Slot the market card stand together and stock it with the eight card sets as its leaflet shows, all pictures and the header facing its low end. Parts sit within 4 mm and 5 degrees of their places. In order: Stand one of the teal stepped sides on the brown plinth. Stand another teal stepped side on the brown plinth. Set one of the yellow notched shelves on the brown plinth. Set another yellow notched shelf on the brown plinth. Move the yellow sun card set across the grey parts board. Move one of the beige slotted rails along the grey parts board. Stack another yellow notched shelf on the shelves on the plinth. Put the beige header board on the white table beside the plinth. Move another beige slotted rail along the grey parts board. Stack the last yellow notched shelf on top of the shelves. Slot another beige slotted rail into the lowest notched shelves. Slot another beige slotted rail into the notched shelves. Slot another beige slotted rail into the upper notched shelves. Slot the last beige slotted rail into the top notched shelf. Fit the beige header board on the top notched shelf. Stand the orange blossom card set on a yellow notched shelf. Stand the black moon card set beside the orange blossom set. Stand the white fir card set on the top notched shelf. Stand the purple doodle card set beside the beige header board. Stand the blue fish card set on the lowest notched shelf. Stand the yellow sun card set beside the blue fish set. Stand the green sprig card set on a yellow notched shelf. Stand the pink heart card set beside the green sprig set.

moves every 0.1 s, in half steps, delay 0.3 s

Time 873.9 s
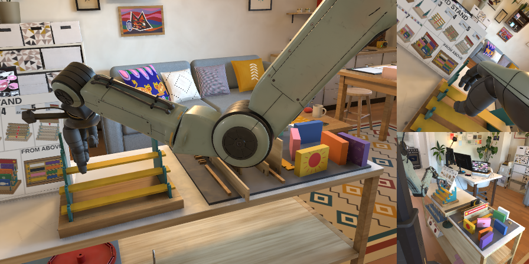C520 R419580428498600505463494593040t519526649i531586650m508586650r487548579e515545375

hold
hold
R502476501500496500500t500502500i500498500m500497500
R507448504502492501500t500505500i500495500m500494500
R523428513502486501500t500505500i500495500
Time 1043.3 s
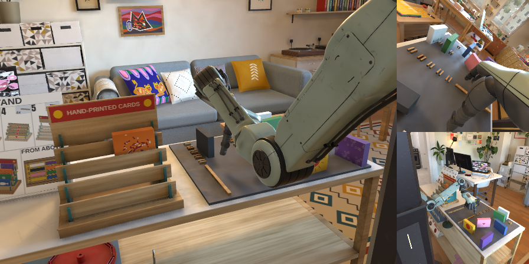C520 R528596480500600500589500547078t520489648i520619650m508552590r487548580e537566388

R482484513507448504500t500511500i500490500
R484488512507448504500t500510500i500490500
R486488513508448502500t500510500i500489500
R486488513508448502500t500510500i500489500
R486488513508448502500t500510500i500489500
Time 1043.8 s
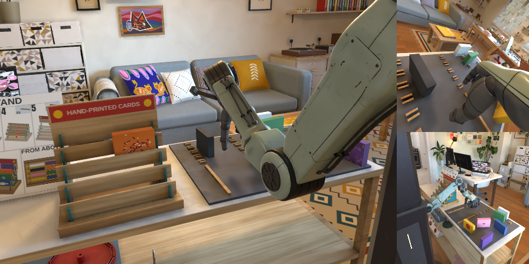C520 R523592484496600504556499583052t520505649i520602650m508552590r487548580e542570382

R486490511510450503500t500510500i500494500
R486490511510450503500t500510500i500495500
R488490511510448503500t500510500i500496500
R488490511510448501500t500503499i500492499m500500499r500500499
R489490509510448501500t500499500i500499500m500501500r500501500
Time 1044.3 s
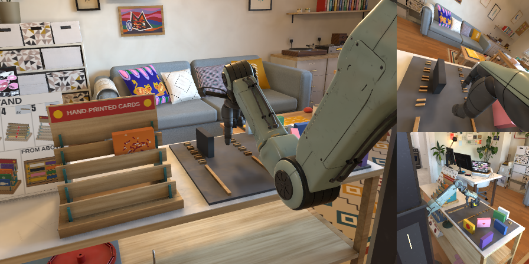C520 R518589488492599508510492599031t520520649i520588650m508552590r487548580e548573379

R487490509510450501500t500501500i499500500m500500501r500500501
R486490511510450501500t500505499i500496499m500500501r500500501
R488490511511448499500t501513498i502487498m500500497r500500497
R488490511511448499500t500502500i500501500m500500499r500500499
R488490511511450499500m500500501
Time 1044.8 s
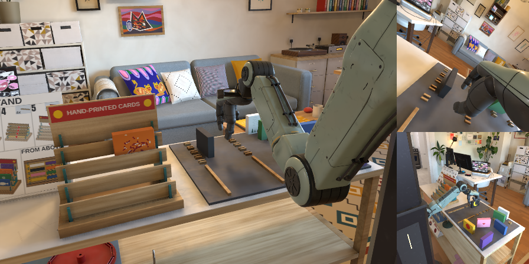C520 R514586491488598513461483590023t520526649i520584650m508552590r487548580e553572382

R488488511511450497500t499495501r500500502
R486490511513450498500
R486490513513450498500
R486490513512450495500
R486490513512450495500
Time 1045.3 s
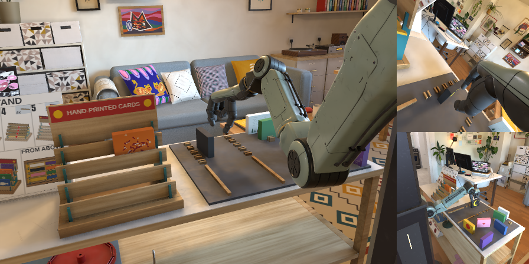C520 R511583494483597518422476558021t519528649i520585650m508552590r487548580e555567391

R484492512514450496500
R483492514514450494500
R483492514514452494500
R481492515514452494500
R478498517517452492500
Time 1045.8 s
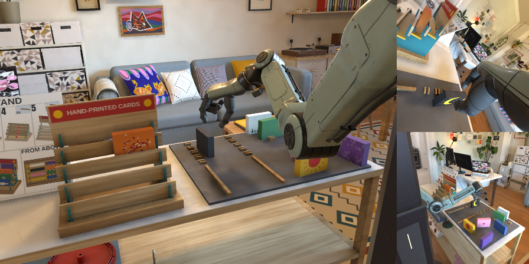C520 R506580498479595521404476511022t519528649i520585650m508552590r487549580e556556405

R480508517517452492500
R483520514515456492500
R490528507510470495500
R498530501505486497500
R500518500
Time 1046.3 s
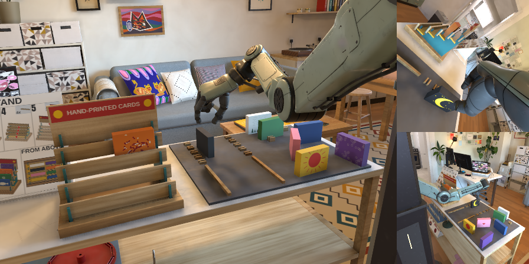C520 R500582503475593525408485464022t519528649i520585650m508552590r487549580e552539419

hold
hold
hold
R500520500
R498540501
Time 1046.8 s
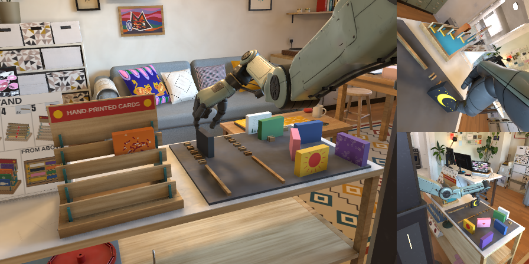C520 R500586503474593526410487458022t519528649i520585650m508552590r487549580e551536421

R498538501
R500526500
R501514498
hold
hold
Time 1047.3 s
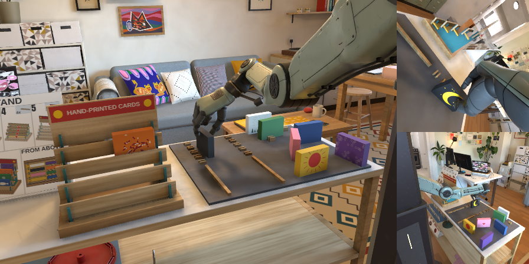C520 R499594503474593525410487458022t519528649i520585650m508552590r487549580e551535421

Rt500502500i500499500
Rt500505500i500496500
Rt500505500
Rt500505500i500496500
Rt500504500i500496500
Rt500504500i501496500
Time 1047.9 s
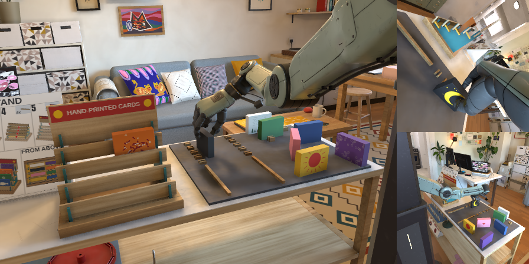C520 R500594503474593526410487458016t520532649i520582650m508552590r487549580e551536421

Rt500504500i501496500
R500500500t500504500i501496500
Rt500499500i500496500
Rt500505498i500494498m500500499r500500499
Rt501513496i501488496m500499496r500500496
Rt502520494i503484494
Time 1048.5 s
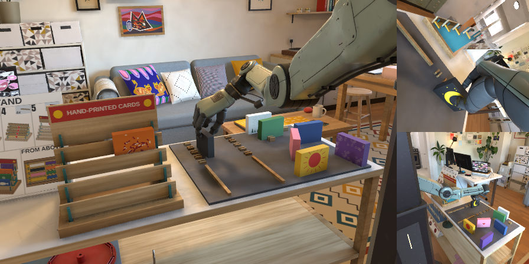C520 R500594503474593526410487458009t520536649i521577650m508552590r487549580e551535421

Rm500500496r500500496
Rm500500496r500500497
Ri502484495m500500496r500500497
Rm500500496r500500497
Rm500500496r500501497
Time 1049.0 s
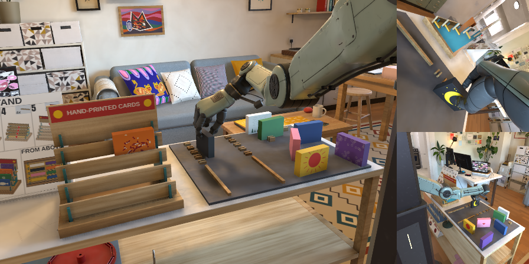C520 R500595503474593526410487458007t520538648i522575649m508552585r487549575e551536421

R500498500
R500488500m500500496r500501497
R500478500
R500466500
R500458500m500502499r500501498
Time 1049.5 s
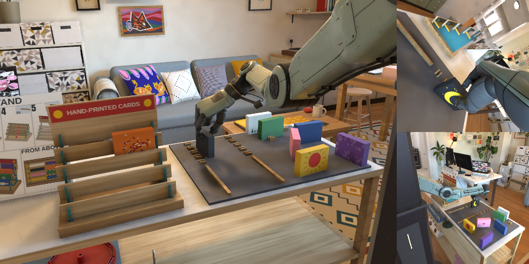C520 R499595503474593526410487458007t520538648i521575649m508552580r487549571e551535421

R500458500
R501468498500500500500
R501482498
hold
hold
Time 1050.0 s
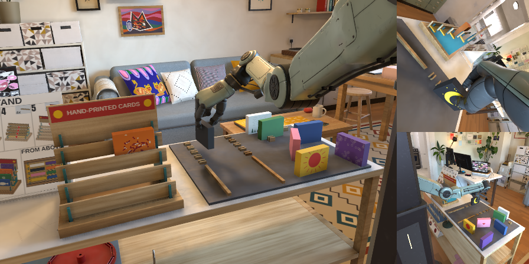C520 R499584504474593526410487458007t520538648i521575649m508554576r487551568e551536421

R499474496498504499500
R499448489498510499500
R500442477496514499500
R500444465496516499500
R497444460496516499500
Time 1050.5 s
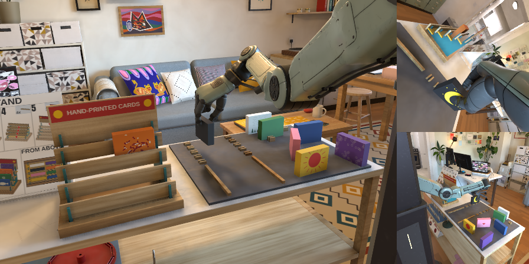C520 R499579503475593526409487460008t520538648i521575649m508554576r487551567e551538419

R495450453494518498500
R493456444494518498500
R493460438496518501500
R492464433496520501500
R492468427496522499500
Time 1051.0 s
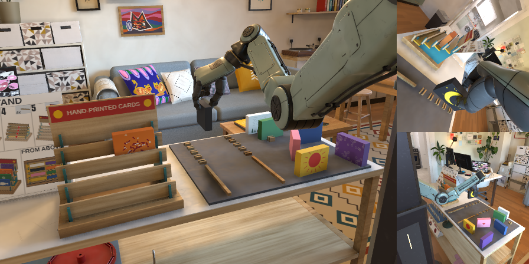C520 R499564492481595526404487477008t520538648i521575649m508554576r487551567e550550411

R489470422496524499500
R485472416498526501500
R481474413499528502500
R474476409501532502500
R465480406501536502500
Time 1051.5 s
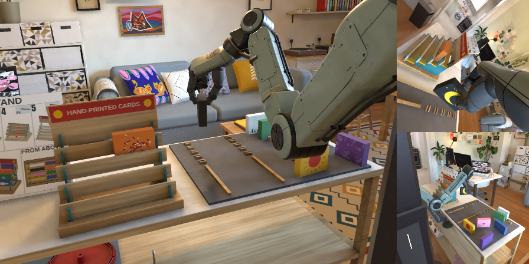C520 R497555474486595527401487496008t520538648i521575649m508554576r487551567e548559401

R452482413501540504500
R441482424501542504500
R432482439499540504500
R425482455499538502500
R420484468498538499500
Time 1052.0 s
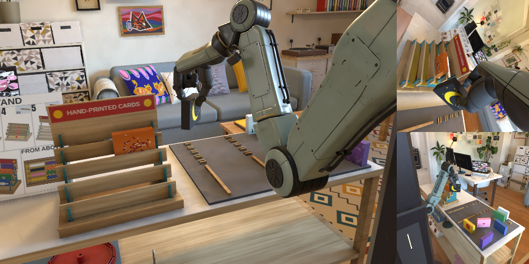C520 R488549448494594533407483533008t520538648i521575649m508554576r487551567e539571380

R409484478498538499500
R398482485499538498500
R392482492497536495500
R390484493496534493500
R394486492498532491500
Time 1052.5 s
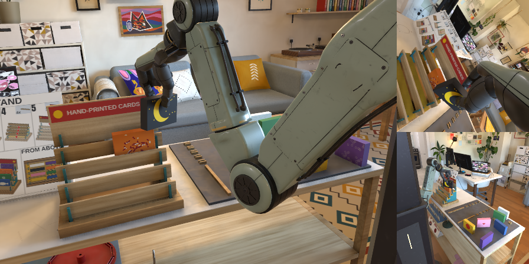C520 R465544437506595531426483565008t520538648i521575649m508554576r487551567e517566373

R397490489500528492500
R400498479502526492500
R405506470504524495500
R429530473505518497500
R459556482504512499500
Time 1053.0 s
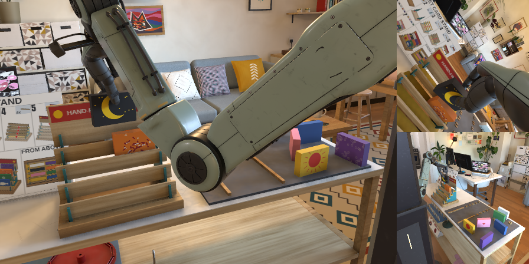C520 R436541434522595524450490586008t520538648i521575649m508554576r487551567e493550369

R486566492
R498560499
R502552501500500500500
R500544500
R500528500
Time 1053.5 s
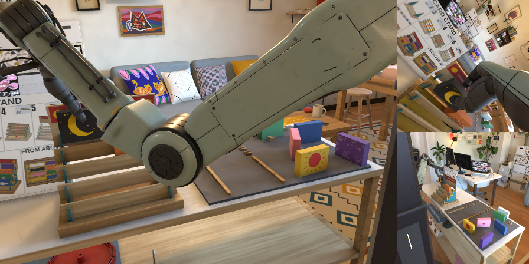C520 R423553428527593523461489592008t520538648i521575649m508554576r487551567e490550363

hold
hold
hold
hold
R502506501
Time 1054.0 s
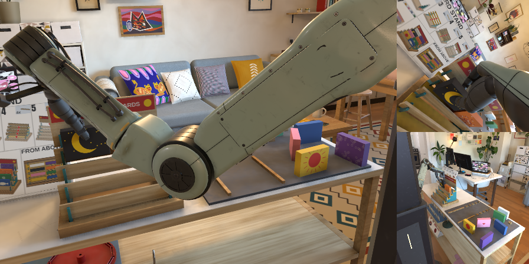C520 R423561429527593523462489592008t520538648i521575649m508554576r487551567e492552362

R503512503
R503518503
R501522502
R500522500
R500520500
